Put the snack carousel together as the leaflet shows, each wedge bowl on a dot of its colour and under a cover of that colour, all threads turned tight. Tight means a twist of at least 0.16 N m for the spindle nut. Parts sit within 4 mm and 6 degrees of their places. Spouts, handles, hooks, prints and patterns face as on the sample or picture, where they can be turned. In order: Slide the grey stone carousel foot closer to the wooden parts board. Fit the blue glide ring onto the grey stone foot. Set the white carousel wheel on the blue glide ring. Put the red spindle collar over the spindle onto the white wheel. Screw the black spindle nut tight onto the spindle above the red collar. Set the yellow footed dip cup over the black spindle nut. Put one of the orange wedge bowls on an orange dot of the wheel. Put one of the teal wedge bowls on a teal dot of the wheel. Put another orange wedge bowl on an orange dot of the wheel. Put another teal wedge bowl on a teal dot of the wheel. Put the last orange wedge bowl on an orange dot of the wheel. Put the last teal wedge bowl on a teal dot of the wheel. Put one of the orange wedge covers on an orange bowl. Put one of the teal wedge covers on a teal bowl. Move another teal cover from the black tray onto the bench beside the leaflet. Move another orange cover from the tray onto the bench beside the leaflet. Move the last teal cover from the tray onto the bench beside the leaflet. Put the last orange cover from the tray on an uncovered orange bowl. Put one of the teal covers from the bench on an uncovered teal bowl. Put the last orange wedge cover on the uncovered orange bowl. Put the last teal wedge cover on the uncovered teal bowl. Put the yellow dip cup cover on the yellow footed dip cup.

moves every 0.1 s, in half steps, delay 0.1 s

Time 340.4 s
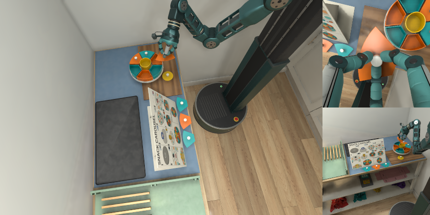C568 R489700414471595484514520597015t500485652i514508652m486508652e553696431

Ri491491494m508492495 B501502470
Ri492491494m508492495 B501502476
R500500498i492491494m508492495 B501502483
R501500496i492491494m508492495 B501502491
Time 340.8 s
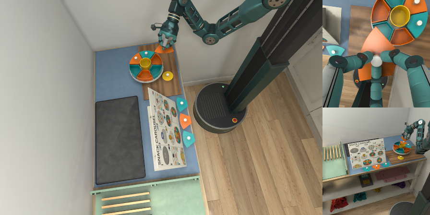C568 R488700425470595487523520595015t500485652i514508652m486508652e554696438

Ri491491495m508492495
Ri492491495m508492495
Ri492491495m508492495
Ri491491495m508492495
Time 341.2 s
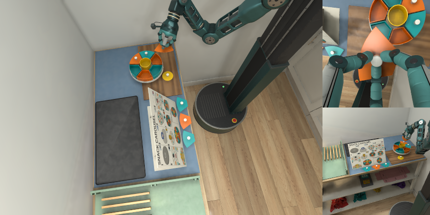C568 R488700426470595487523520595015t500485652i514508652m486508652e554696439

Ri491491495m508492495
Ri491491495m508492495
Ri491491494m508492495
Ri491491494m508492495
Ri491491494m508492495
Ri492491494m508492495
Ri492491494m508492495 B501500500
